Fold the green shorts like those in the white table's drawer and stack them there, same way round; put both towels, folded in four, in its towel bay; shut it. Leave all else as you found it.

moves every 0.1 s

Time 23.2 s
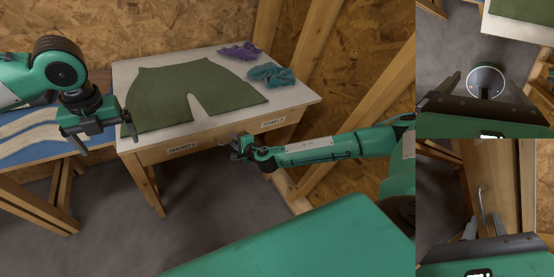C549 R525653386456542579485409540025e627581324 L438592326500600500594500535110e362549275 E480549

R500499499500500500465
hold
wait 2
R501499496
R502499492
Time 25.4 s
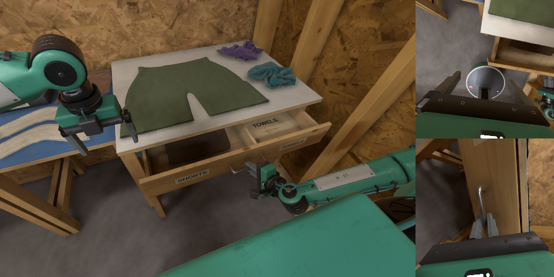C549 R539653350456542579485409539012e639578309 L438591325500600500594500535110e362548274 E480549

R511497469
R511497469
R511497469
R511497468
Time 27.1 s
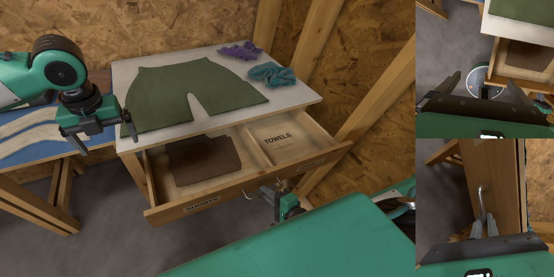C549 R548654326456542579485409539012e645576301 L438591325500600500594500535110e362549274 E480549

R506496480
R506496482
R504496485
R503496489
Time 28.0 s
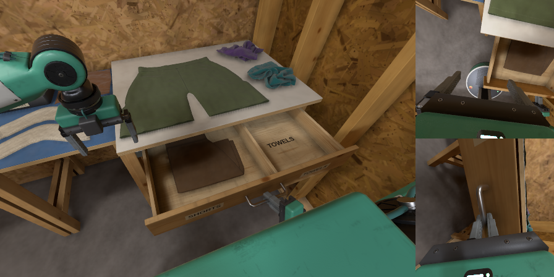C549 R550654320456542579485409539012e645576300 L438592325500600500594500535110e362549274 E480549

R506496481
R506496481
R506496480
R506496480
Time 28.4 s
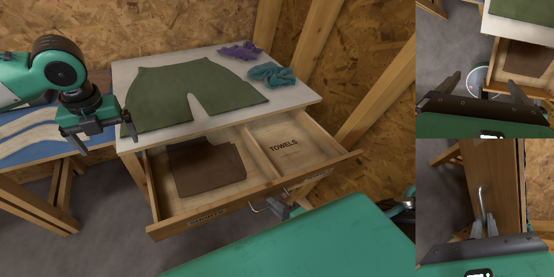C549 R552654315456542579485409539012e646576299 L438591325500600500594500535110e362549274 E480549

R506496480
R506496481
R506496481
R506496481
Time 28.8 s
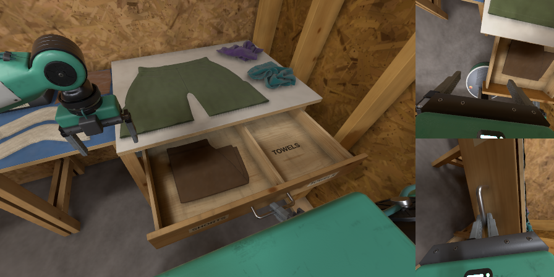C549 R554654310456542579485409539012e646576298 L438591325500600500594500535110e362549274 E480549

R506496480
R506496480
R506496481
hold
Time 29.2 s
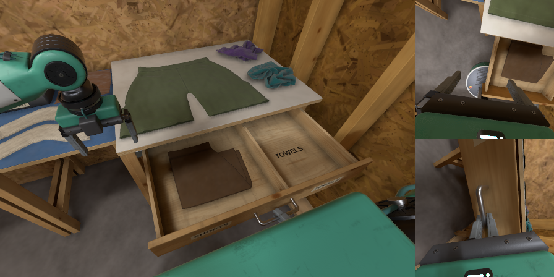C549 R555654306456542579485409539012e646577297 L438591325500600500594500535110e361549274 E480549

R503496490
R502496491
hold
R502496490
R504496487
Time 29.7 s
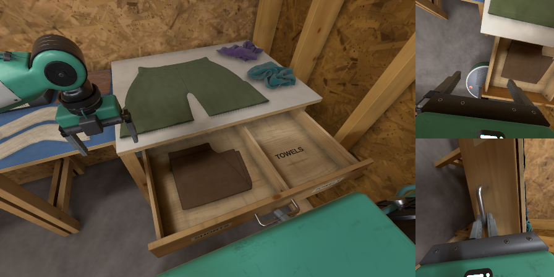C549 R555654305456542579485409539012e646577297 L438591325499600500594500535110e361549274 E480549

R505496483
R506496481
R506496482
R504495486
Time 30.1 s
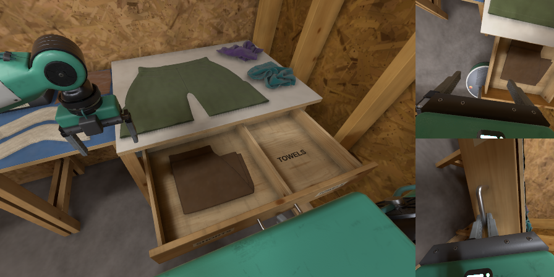C549 R557654301456542579485409539012e646578297 L438591325500600500594500535110e361549274 E480549

hold
hold
R503495487
R505495483
R506495481
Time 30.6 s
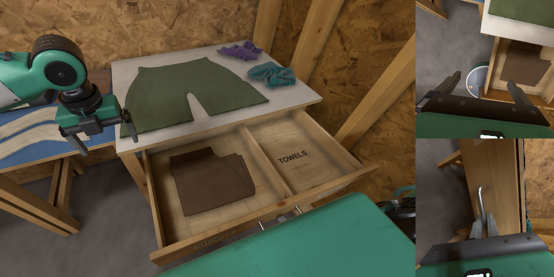C549 R558654299456542579485409540012e646578296 L438591325500600500594500535110e361549274 E480549

R505495482
R504495486
hold
hold
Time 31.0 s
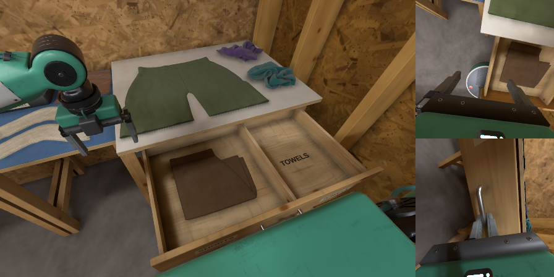C549 R559654297456542579485409540012e646579296 L438591325499600500594500535110e361549274 E480549

R504495487
R505495483
R506495481
R507496478e504498492
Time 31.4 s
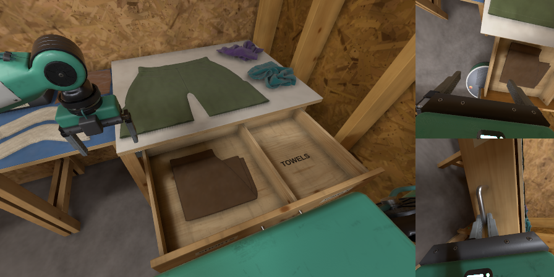C549 R559653295456541580486409539012e647580295 L438592325500600500594500535110e362549274 E480549

hold
R506497481
hold
hold
R503499489
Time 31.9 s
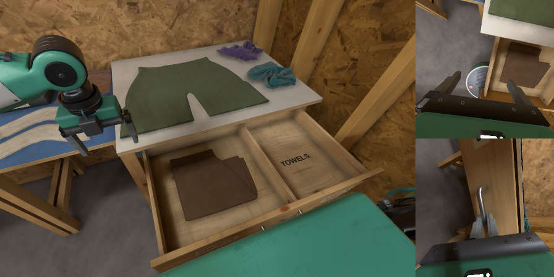C549 R560653294456541580486409538012e647580294 L438592325500600500594500535110e362549274 E480549

R502499494
R500499498
R498499504
R495500513
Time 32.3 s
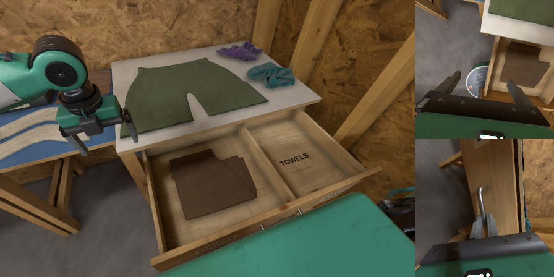C549 R559653296456542579485409540012e647578295 L438591326499600500594500535110e361549276 E480549

R491500524
R488500532
R487500534
R488500533
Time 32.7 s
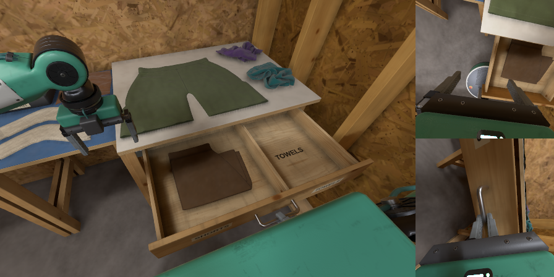C549 R556653305456543579485410541012e647576297 L438592327499600500594500535110e361549276 E480549

R488500532
R488500532
R488500532
R488500532
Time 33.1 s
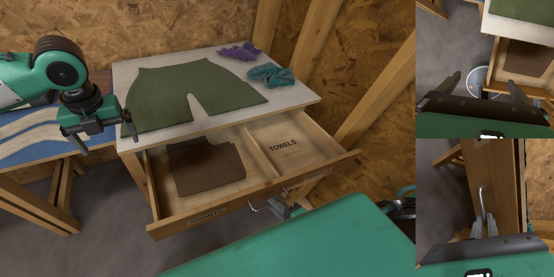C549 R551653317456543579485410541012e646575299 L438592326499600500594500535110e361549276 E480549

R488500532
R488500532
R488500532
R488501532
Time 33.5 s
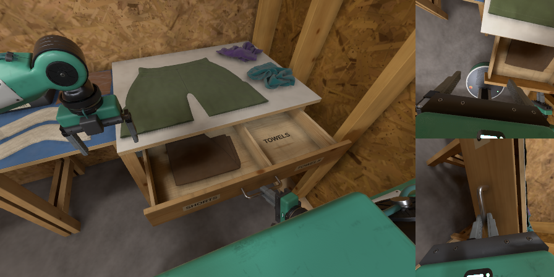C549 R547653328456543579485410541012e645576301 L438592326499600500594500535110e361549276 E480549

R488501532e493504512
R488501532
R488501533
R488501533
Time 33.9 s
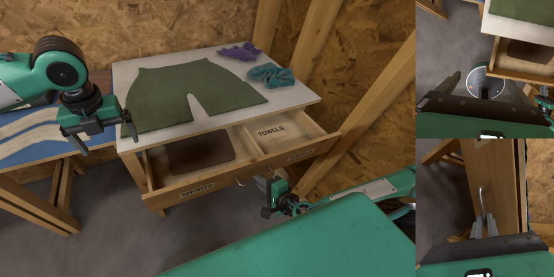C549 R543653339456543579485410541012e643577305 L438592326499600500594500535110e361549276 E480549

R488501532
R488501532
R488501532
R488502532
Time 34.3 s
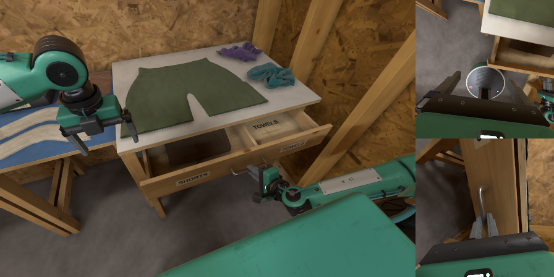C549 R539653350456543579485410541012e641578308 L438592326499600500594500535110e361549276 E480549

R488502532
R488502532
R488502532e489505515
R488502533e487505516
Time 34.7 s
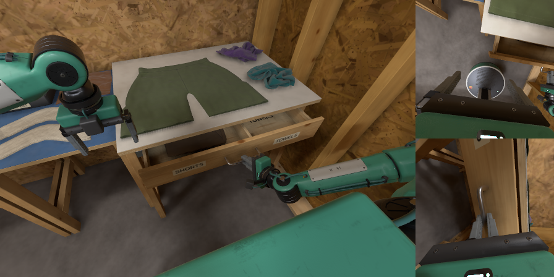C549 R534653361456542579485410540012e637580312 L438592326499600500594500535110e361549276 E480549

R488502533
R488502532
R489502531
R489502532
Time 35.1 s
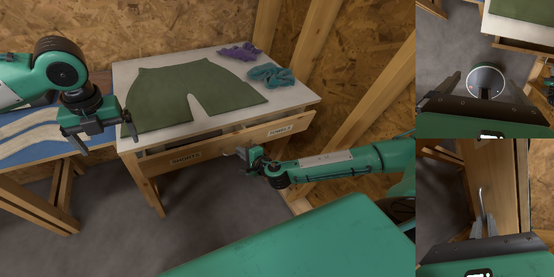C549 R530653373455542579485410540012e634582317 L438592326499600500594500535110e361549276 E480549

R489502531
R491503525
R494503518
R495503515
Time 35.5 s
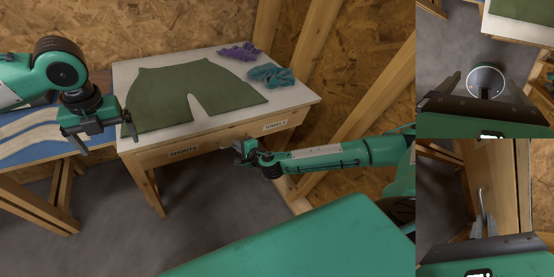C549 R527653381455542579485410540012e631583320 L438592326499600500594500535110e361549276 E480549

R495503515
R495503516
R495503516
R495503516e491501510
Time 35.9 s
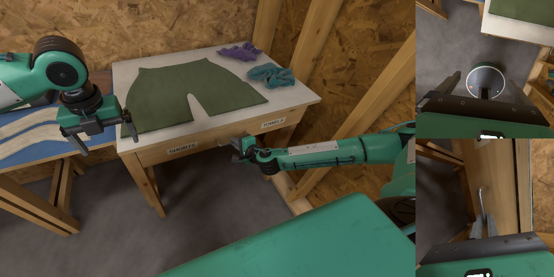C549 R526653385455542579485410540012e629584322 L438592326500600500594500535110e361549276 E480549

R495503514
R496503513
hold
hold
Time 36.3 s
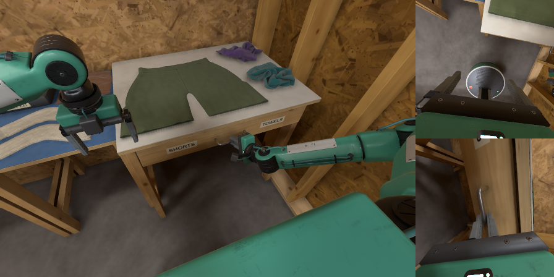C549 R525652386455542579485410540012e628583323 L438591327499600500594500535110e361549276 E480549

R497502510501501499527
R498502507
R499502505
R500500495
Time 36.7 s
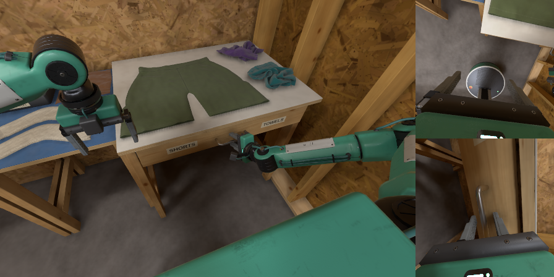C549 R525653386456542579485410540039e628584322 L438592326500600500594500535110e362549275 E480549

R502497493
hold
hold
hold
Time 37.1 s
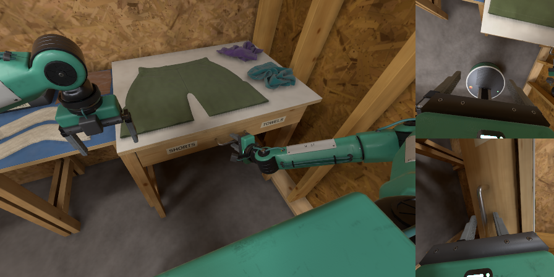C549 R526653385456542579485410540039e628583322 L438591326499600500594500535110e361549275 E480549

R504495491
R509490482
R511488479
R511488480501499500500
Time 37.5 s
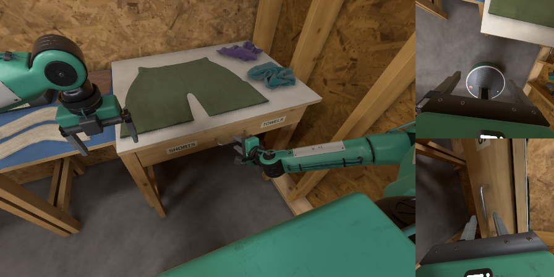C549 R529650379456542579485410540039e632581318 L438591326500600500594500535110e361549275 E480549

R510488481
R510489481
R510489480
R509489482500500501500
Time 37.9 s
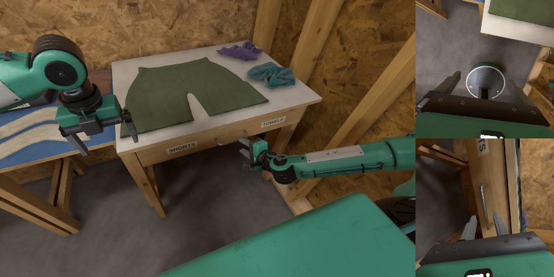C549 R534645371455542579485409539039e638576312 L438591326500600500594500535110e361549275 E480549

R505493489
R501497496
R500499499
hold
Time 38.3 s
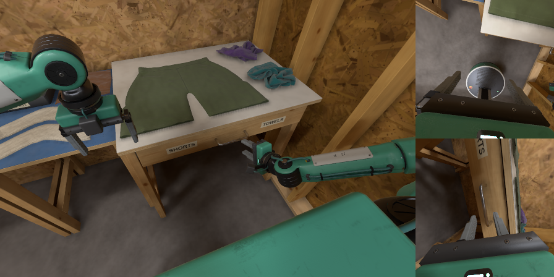C549 R535644368455541579485409539039e640575310 L438591326500600500594500535110e362549275 E480549

hold
hold
R497494497495505501500
R495488494490509502500
R494486493489510503500
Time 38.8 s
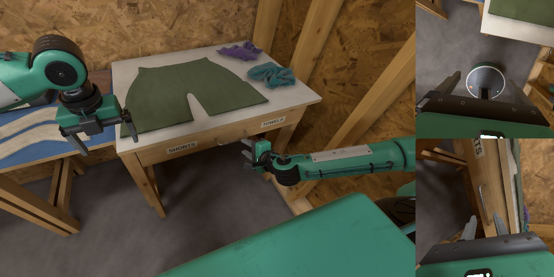C549 R534641367460547579490412547039e639575311 L438591326499600500594500535110e361549275 E480549

R494487493489511503500
R494487492489511503500
R494487492489511503500e491498513
R494486492489511504500
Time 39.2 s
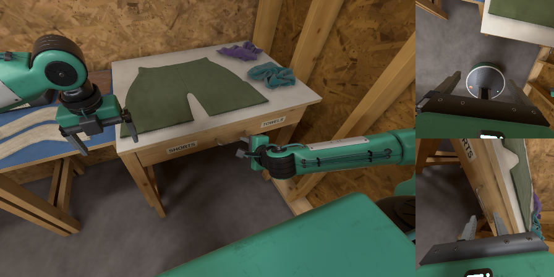C549 R532636364470559575503422562039e636574315 L438591326499600500594500535110e361549275 E480549

R493486492489510504500
R493487492488510503500
R494487492488511503500
R494487492489511503500
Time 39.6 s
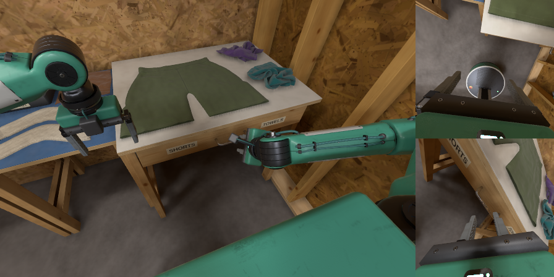C549 R529631361478570568518435574039e633574320 L438592326499600500594500535110e362549275 E480549

R494486492489511503500
R493487492489510503500
R493487491489510503500
R493486491489511503500
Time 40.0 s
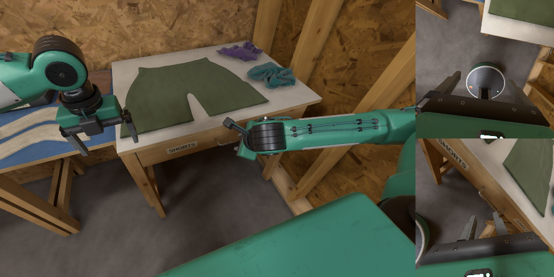C549 R527625357484580558533449580039e628573326 L438592326499600500594500535110e362549275 E480549

R494486491489511503500
R493486491488511503500
R493486491488511503500
R493486491489510503500e490494511
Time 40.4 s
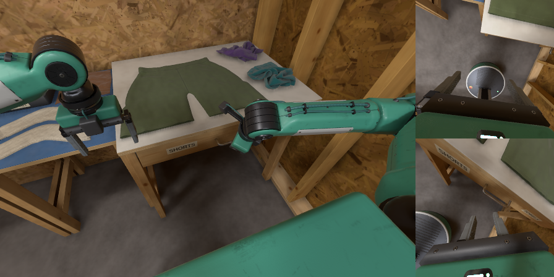C549 R524619353489589544549466580039e623572331 L438592326499600500594500535110e362549275 E480549

R493487491489510503500e491494510
R493486491489511503500e490494510
R493486491489511503500e490496509
R492486490489510504500
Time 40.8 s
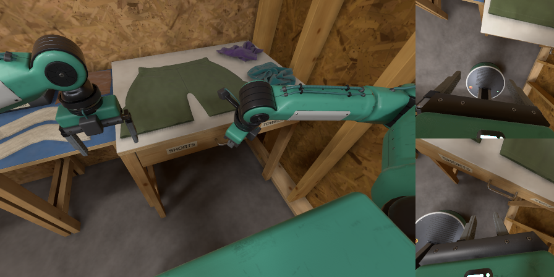C549 R521613350491595530563482576039e619569335 L438591326499600500594500535110e362549275 E480549

R493486490489510504500
R493486490489511503500
R492486491489510503500
R495491495493506502500
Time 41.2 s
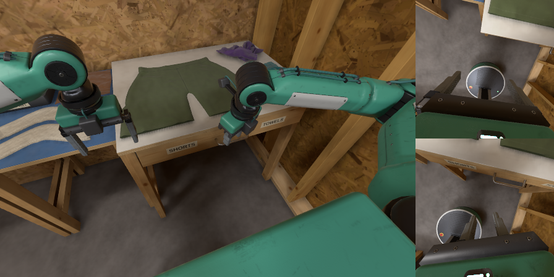C549 R518607346489598515575498566039e615568337 L438591326500600500594500535110e362549275 E480549

hold
hold
hold
hold
R500497499 L500497499
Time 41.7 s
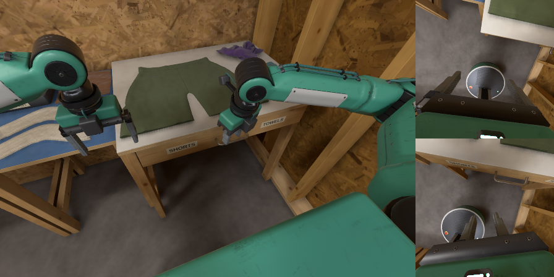C549 R517606345489599513576500565039e615568338 L438591326500600500594500535110e362549275 E480549

R500491499e499492501 L500492499e500492501
R500483499e499484501 L500484499e500484501
R500477498e498480501 L500477498e500480500
R500478498e498481501 L500477498e500482501
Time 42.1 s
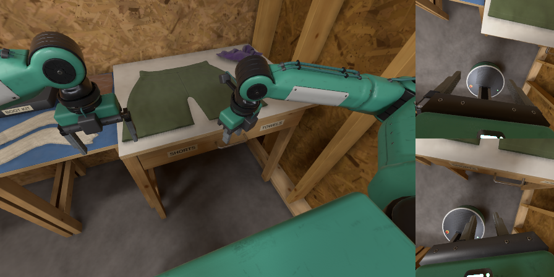C549 R517605345489598513576500565039e615568338 L438590325500600500594500535110e362549275 E480549

R499477499e498480501 L499477499e500481501
R499478499e498479501 L499478500e500479501
R500477499e499478501 L500477499e500478500
R500481499e499483501 L500481498e500483501
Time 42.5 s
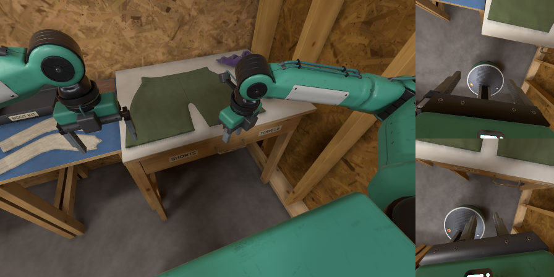C549 R517604345489598513576500565039e615567338 L438589326500600500594500535110e362548275 E480549

R500482499e499484500 L500483498e500484501
R500484499e499482500 L500485499e500483501
R500491499e500488500 L500490499e500488501
hold
